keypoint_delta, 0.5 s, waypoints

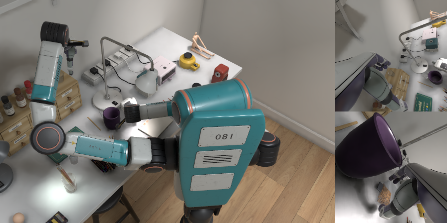R -107 1246 1113, 25 91 34, -53 -17 83, 66, tips 15 7 122, 24 88 123, 6 88 123, -9 31 78, -19 32 70. L -306 826 985, 0 100 0, 11 0 -99, 93, tips 15 10 122, 21 -103 119, 4 -105 123, -13 -106 119, -28 -101 98. Camera 1277, 4 74 67, 100 -6 0

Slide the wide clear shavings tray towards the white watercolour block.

R500507501490496517511502483t501515499i500491501m500489499r500499496l502499496 L500500500
